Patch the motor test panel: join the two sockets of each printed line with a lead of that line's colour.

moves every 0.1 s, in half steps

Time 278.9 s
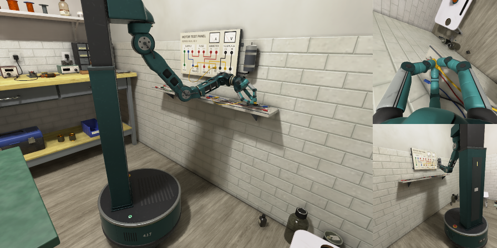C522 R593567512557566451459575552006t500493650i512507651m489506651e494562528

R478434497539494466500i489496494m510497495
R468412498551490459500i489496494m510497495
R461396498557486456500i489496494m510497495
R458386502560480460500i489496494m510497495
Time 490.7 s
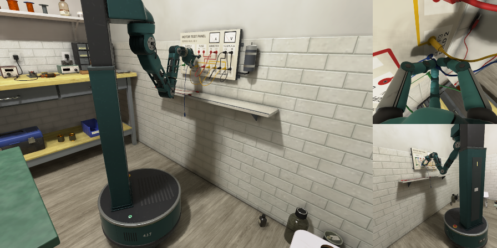C522 R506529628524561575426562473005t500493649i512507652m489506652e467564554

hold
hold
hold
hold
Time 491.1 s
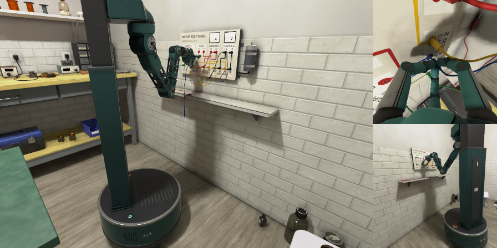C522 R506529628524561575426562473005t500493649i512507652m489506652e467564554

hold
R506502506504502498500
R510504511506504494500
R508502510
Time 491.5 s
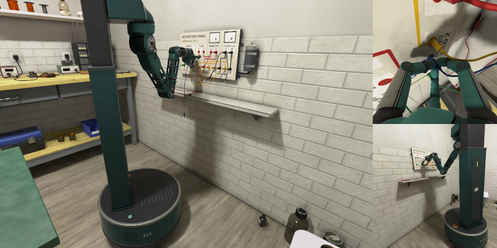C522 R507529629525560576426563475005t500494649i512507652m489506652e466565553

R506502509t500501500
hold
hold
hold
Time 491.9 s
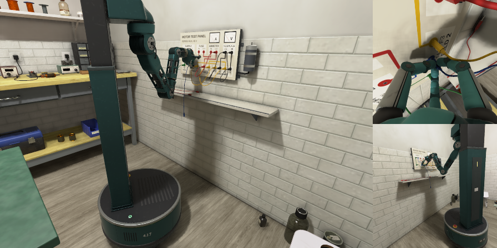C522 R507529629526559576427564476005t500494649i512507652m489506652e465565553

hold
hold
hold
R502500501i490494495m509495495
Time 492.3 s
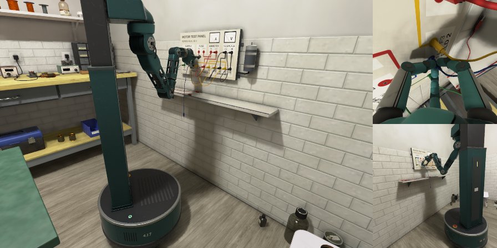C522 R507529629526559576427564476005t500494649i512507652m489506652e465565553

R500500500t500496501i495497497m504497497
Rt500491503i501501500m498501500
R500498500t500489504i503502501m496502501
R501496498503502499500t500493502i503502500m496502501
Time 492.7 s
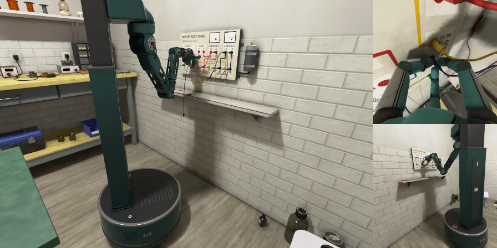C522 R507529629526559576427564476014t500485652i513508652m487508652e465565553

R499496494504504498500i503502500
R490502489506506494500t500499500
R484506485507506493500
R483510489507506493500
